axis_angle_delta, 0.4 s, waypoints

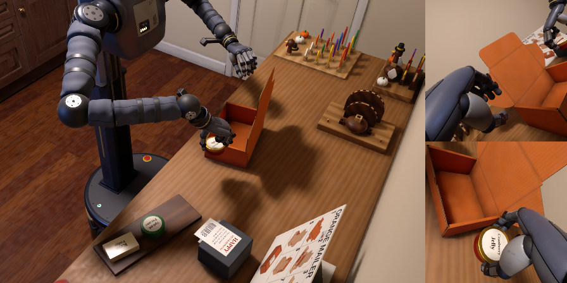R 529 -195 142, 0 -1 -100, 58 81 0, 61, tips 15 8 124, 24 84 125, 6 85 125, -10 42 56, -22 42 51. L 434 178 172, 59 -39 -71, -59 39 -71, 30, tips 15 -24 124, 21 -69 125, 4 -69 125, -12 -70 122, -27 -72 109. Base. Camera 999 -1115 1118, -34 65 -68, 86 51 6

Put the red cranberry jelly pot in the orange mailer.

right position: -2.7 14.3 0.4; rotation: 0.18 0.05 0.98 1.3; gripper: 4.7; thumb: 0.1 1.4 -0.1; index: -0.1 -0.8 0.0; middle: 0.0 -0.7 -0.1; ring: 0.0 0.0 0.0; little: 0.1 0.0 0.0
left position: 0.0 0.0 0.0; gripper: 3.0; thumb: 0.0 0.0 0.0; index: 0.0 0.0 0.0; middle: 0.0 0.0 0.0; little: 0.0 0.1 0.0
base: 0.0 0.0 0.0
